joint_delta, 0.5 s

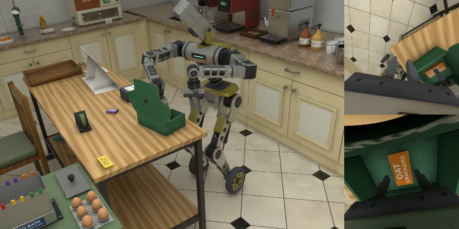R joints 94 1 -106 61 -78 78 -120, 514 24 859, 0 1 -100, -4 -100 -1, 67. L joints 100 52 -91 95 -84 96 -103, 468 259 963, 1 0 -100, 54 -84 0, 26. Torso joints 350. Base. Camera 1684 1322 1781, -62 -63 -46, -68 73 -8

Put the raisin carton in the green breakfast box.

R584599506614541534578500 L500500500501500500501500 B500500500
